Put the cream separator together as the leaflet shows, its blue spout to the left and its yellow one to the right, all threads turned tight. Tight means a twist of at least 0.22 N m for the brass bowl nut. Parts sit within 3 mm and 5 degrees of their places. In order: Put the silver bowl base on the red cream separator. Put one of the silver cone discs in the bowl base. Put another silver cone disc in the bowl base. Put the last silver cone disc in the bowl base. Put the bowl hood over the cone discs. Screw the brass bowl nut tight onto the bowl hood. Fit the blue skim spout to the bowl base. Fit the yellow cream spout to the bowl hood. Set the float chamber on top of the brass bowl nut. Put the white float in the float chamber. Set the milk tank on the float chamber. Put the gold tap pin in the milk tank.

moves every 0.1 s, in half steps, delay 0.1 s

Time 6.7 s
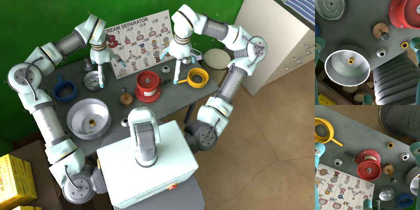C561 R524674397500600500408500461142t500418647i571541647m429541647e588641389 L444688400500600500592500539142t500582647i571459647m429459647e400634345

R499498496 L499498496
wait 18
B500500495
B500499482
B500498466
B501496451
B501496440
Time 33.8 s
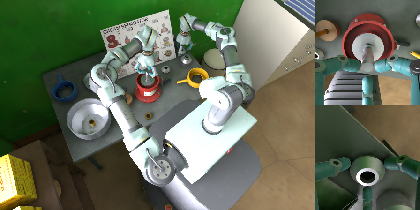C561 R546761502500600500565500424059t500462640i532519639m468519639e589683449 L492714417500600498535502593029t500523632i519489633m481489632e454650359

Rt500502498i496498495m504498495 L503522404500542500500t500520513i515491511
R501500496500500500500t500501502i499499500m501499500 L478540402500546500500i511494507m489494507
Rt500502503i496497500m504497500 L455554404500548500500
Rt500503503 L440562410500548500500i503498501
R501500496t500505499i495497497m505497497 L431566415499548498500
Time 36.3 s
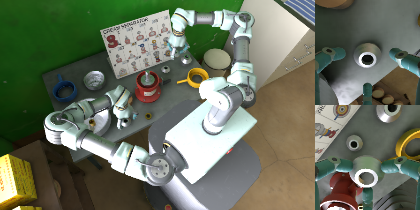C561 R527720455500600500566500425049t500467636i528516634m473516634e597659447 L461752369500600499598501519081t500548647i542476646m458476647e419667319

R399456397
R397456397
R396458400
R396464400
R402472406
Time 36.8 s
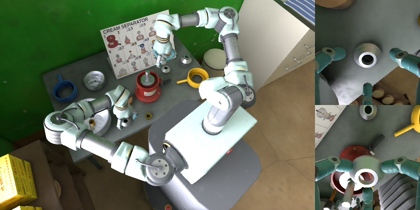C561 R507711435500600500566500425049t500467636i528516634m473516634e576653446 L461752369500600499598501519081t500548647i542476646m458476647e419667320

R413484418t500509496i490496496m508494497
R438496440
R463504462
hold
R496502493
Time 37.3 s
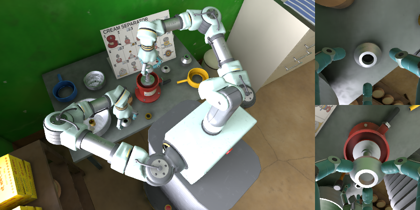C561 R491709420500600500566500425049t500467636i527517634m472516634e558651441 L461752368500600499598500519081t500548647i542476646m458476647e419667320

R501500498
Ri492494496m509493495
hold
hold
hold
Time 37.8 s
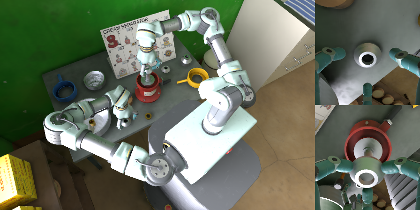C561 R490709419499600500566500425049t500467636i527516634m472516634e557652441 L461752369500600500598500519081t500548647i542476646m458476647e419667319

hold
R504500501 L502498501
hold
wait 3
R503510497503500503500
R505524496505500505500
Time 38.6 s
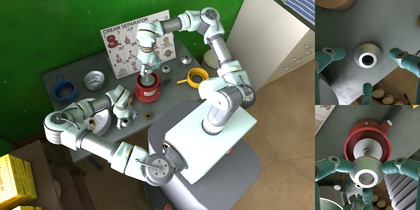C561 R490709419500600500566500425049t500467636i527516634m472516634e557652441 L461752369500600499598500519081t500548647i542476646m458476647e419667320

R506542498505500505500
R504552499
R504562499502500501500
R501566498
R501564498
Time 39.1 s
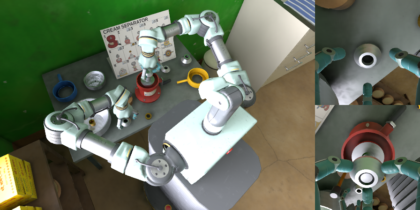C561 R491719419497600502566504425049t500467636i527516634m472516634e558659443 L461752369500600499598500519081t500548647i542476646m458476647e419667320

R501556498
R502542499
R502528499
hold
R501506498i492494497m509494496
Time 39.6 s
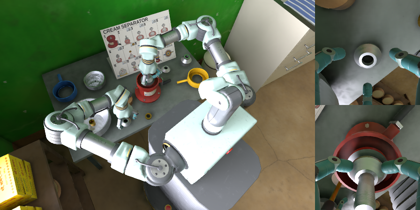C561 R491729419497600503566504425049t500467636i527516634m472516634e557664444 L461752369500600499598500519081t500548647i542476646m458476647e419667320

hold
hold
R501492498t500506497i494496497m507496497
R502484499t500502499i498499499m502498499
R504466501500496500500t500499501i500501501m499500501
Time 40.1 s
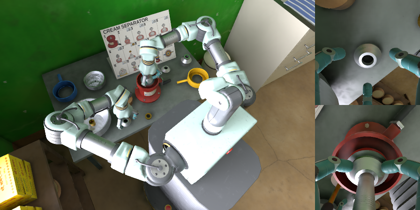C561 R491730419497600503566504425049t500467636i528516634m472516634e557665444 L461752369500600500598500519081t500548647i542476646m458476647e419667320

R511452503500494500500t500497503i502501503m498501503
R531446514500488500500t500496504i503502505m497502505
R555454527500484500500t500491509i508505511m492505511
R580478544499478498500t500487509i512507510m488507510
R600506556498476499500t500490506
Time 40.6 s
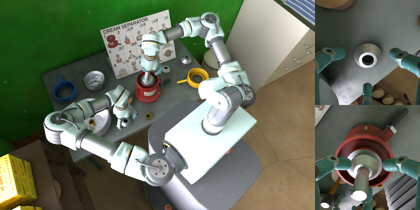C561 R494722421497600503570504429059t500462641i532519640m468519640e562660445 L461752369500600500598500519081t500548647i542476646m458476647e419667320

R608528568498474499500
R604540577498472499500
R589544592499472498500i501500500
R570544605499472496500
R544542617499472498500
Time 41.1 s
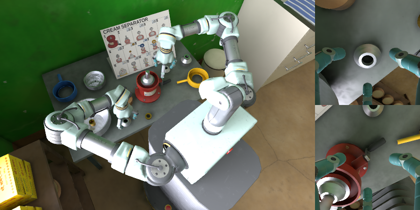C561 R514726435498600501582502442080t500452647i541524647m458524647e584662448 L461752369500600499598500519081t500548647i542476646m458476647e419667320

R520546621499472498500
R506566606501472498500
R501588587501474498500
R499596556501476498500
R498590532502480499500
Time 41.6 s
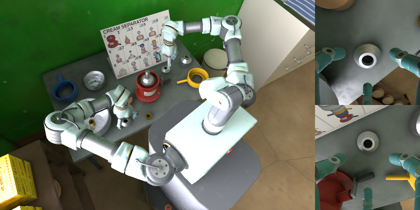C561 R519738458499600499591500459080t500452647i542524647m458524647e588668449 L461752369500600499598500519081t500548647i542476646m458476647e419667320

R499566513502486499500
R501542504
hold
R499506498
hold
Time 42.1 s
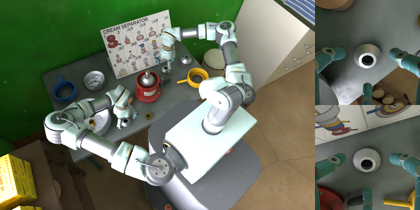C561 R518752462500600500595500468080t500452647i542524647m458524647e585675449 L461752369500600499598501519081t500548647i542476646m458476647e419667320

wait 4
R499496496
hold
hold
R499514496t500505499i496497499m504497499
R501530496
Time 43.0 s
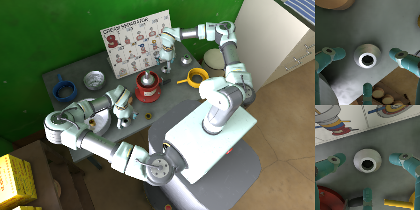C561 R518752462500600500595500468080t500452647i542524647m458524647e585675449 L461752369500600499598500519081t500548647i542476646m458476647e419667320

R501542498t500505498i496497498m504497498
R501544498t500505495i494497494m505497495
R499536498t500505494m505498494
R499528498t500505494i496498494m504498494
R499518498t500505494i496498494m504498494
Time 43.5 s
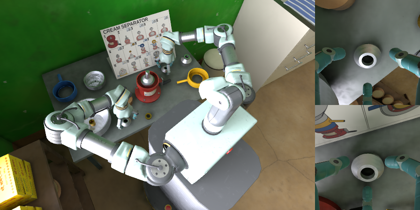C561 R518760462500600500595500468063t500460642i534519641m466520642e584679449 L461752369500600499598500519081t500548647i542476646m458476647e419667320

R501512498i496498494m504498494
R501506498t500502497i496498494m504498494
R501502498t500501500i501500500m504498496
R501502498t500499504i498499501m502499501
Rt500502503i495497500m503498501
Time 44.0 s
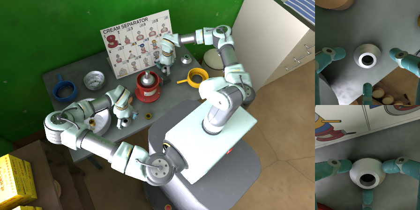C561 R518762462500600500595500468052t500465636i529517634m471517633e584681449 L461752369500600499598500519081t500548647i542476646m458476647e419667320

R501500498m504497500
R503502497t500504498i493496495m505497496
R503500497i495497496
R503496497
R503486497i494497497m506497497
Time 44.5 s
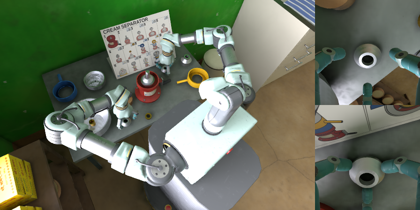C561 R518762462500600500595500468050t500465638i528516634m472516634e584681449 L461752369500600499598500519081t500548647i542476646m458476647e419667320

R501472498t500505498m507496497
R499448496t500505499i493497497m508496497
R498422494t500505499i492497497m508496497
R495394489t500506498i491497496m509496496
R491374482t500507497i490496496m510495496
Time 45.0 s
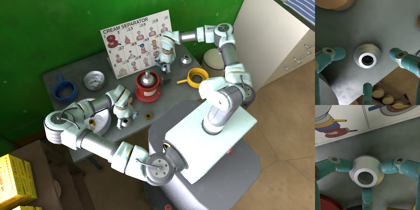C561 R518756462500600500595500468049t500466637i528515633m472516633e585677449 L461752369500600499598501519081t500548647i542476646m458476647e419667320

R484366473
R477364463
R468370451
R460378436
R452394422
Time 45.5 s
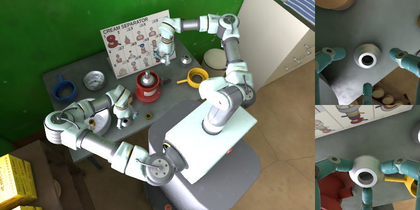C561 R514731457500600500595500468049t500466637i528515633m472516633e584663448 L461752369500600499598501519081t500548647i542476646m458476647e419667320

R444408409
R437426399
R431440392
R428450389
R430460388
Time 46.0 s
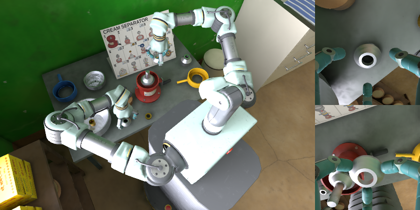C561 R503713439500600500595500468049t500466637i527515633m472516633e574652445 L461752369500600499598501519081t500548647i542476646m458476647e419667320

R437474399
R448488417
R466500443i490497497m511495495
R483506467
hold
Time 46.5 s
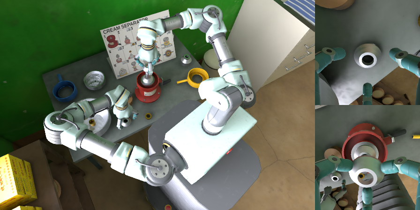C561 R491708421500600500595500468049t500466637i527515633m472516633e559649441 L461752369500600499598500519081t500548647i542476646m458476647e419667320

hold
R501500498
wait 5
R502498499
hold
hold
R506510500504500507500
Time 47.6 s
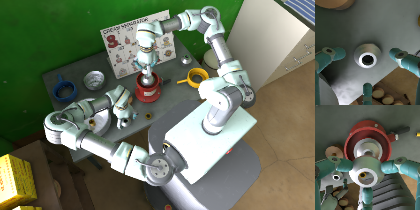C561 R490709419500600500595500468049t500466637i527516634m472516633e557650441 L461752369500600499598500519081t500548647i542476646m458476647e419667320

R508522500508500514500e522514511
R510536499508500514500
R508544498507500511500
R504554499
R502560499
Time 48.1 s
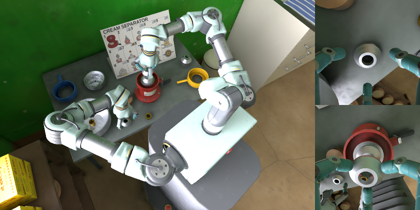C561 R491714419494600504594507468049t500466637i527516634m472516633e560653443 L461752369500600499598500519081t500548647i542476646m458476647e419667320

R502558499
R501548498
R501534498
R501524498
hold
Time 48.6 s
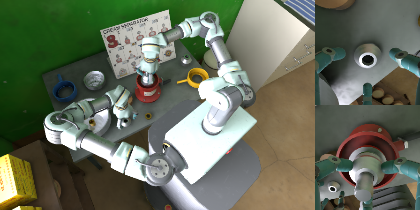C561 R491725419493600504594508468049t500466637i527516634m472516633e560659444 L461752369500600499598500519081t500548647i542476646m458476647e419667320

R502506499
hold
hold
R502492499t500507496i493497497m509496496 L501512498t500496500i496502500m504502500
R504484501t500502499i498499499m503499499 L501528498t500495499m504502499
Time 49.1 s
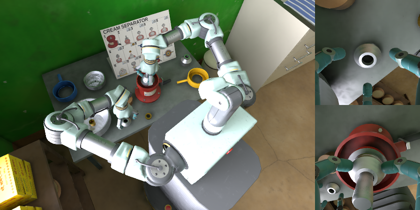C561 R491727419493600504594508468049t500466637i527516634m472516633e560661444 L461752369500600500598500519081t500548647i542476646m458476647e419667320

R515474510t500499501i501500501m499500501 L501542498t500495498i496503499m504502498
R530470527t500498502i502501503m498501503 L502544499502500499500t500495496i496503497m504502496
R557476551498500499500t500496504i504502505m497502504 L504538499t500495494i495503494m505503494
R580488574t500491509i510506512m490506513 L504528499t500495494i495502494m505503494
R596504588497500497500t500484508i516509510m483509511 L502520499t500495494i496502494m504503494
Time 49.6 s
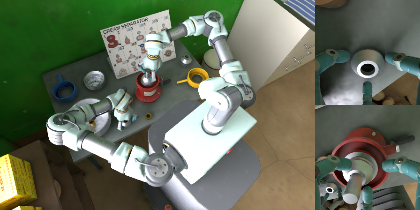C561 R496723424493600504594508468055t500463640i530518638m470518637e565658445 L461760369500600500598500519063t500539641i535480642m466480642e419672321

R605512596499500496500t500478505i522512507m479512508 L502514499t500496495i496502494m504502494
R607518597499500496500t500482501m484509502 Li496502494m504502494
R607522597499500496500 L501504498i496503495m504502496
R605526598499500496500t500495499 Lt500499502i498501500m501501500
R605528598498500494500 Lt500498504i496502501m504503501
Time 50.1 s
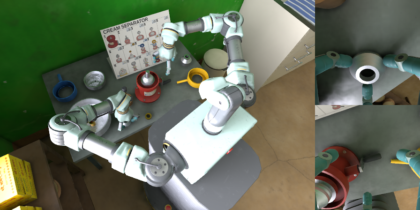C561 R517726444495600502595505468106t500439647i553530647m447531647e587660448 L462763369500600500598500519053t500535636i529483634m471483634e419674321

R603530598
R603532596497500497500 L499500496t500496499i495503497m506504496
R603534596497500497500 L497500497t500495497m505503496
R602536594499500496500 L497498497
R596538588499500496500 L499488498
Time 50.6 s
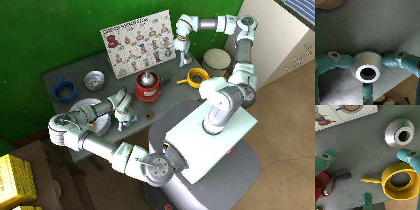C561 R537733465498600500595502468108t500437646i553531647m446531647e605665446 L462762369500600500598500519050t500534637i528484634m472484634e419674321

R587540576499500496500 L499474498
R563536555 L502448499
R540528533 L502420501
R519516516 L506392507t500496499i494503498m506503498
L510374514t500495498i494504498m506504498
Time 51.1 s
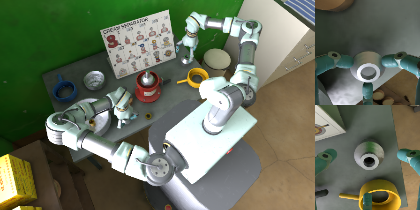C561 R551741478499600499595500468108t500437646i553531647m446531647e612669445 L462754369500600500598500519049t500533636i528484634m472485633e419670320

L518366526t500494497i493504497m507504497
R501498498 L525366537t500493497i492505497m508505497
L535372553m509505496
L543382567t500492496
L551398581
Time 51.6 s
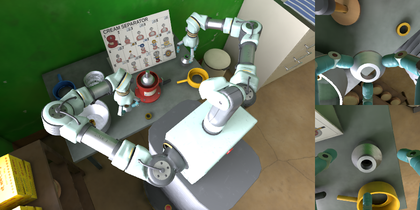C561 R552742478500600499595500468108t500437646i553531647m446531647e613669445 L466728377500600500598500519049t500534636i528484634m472485633e423653322

L558412592
L565430603
L569442610
L570452614
L570460614
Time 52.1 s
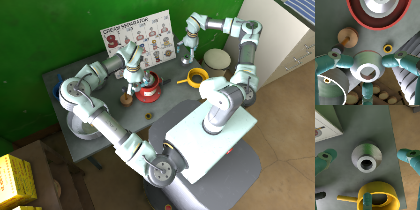C561 R552742478500600499595500468108t500437646i553531647m446531647e613669445 L479712400500600500598500519049t500533636i528484634m472484633e439642342

L567470608
L562482597
L546496570
L529506544m508506496
L513508519
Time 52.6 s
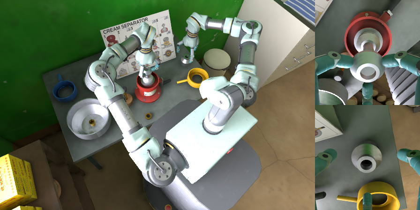C561 R552742478500600499595500468108t500437646i553531647m446531647e613669445 L490708417500600500598500519049t500533636i528484634m472484633e454642355

L504504507
hold
hold
hold
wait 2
R499496496 L498498494t500491496m507506497
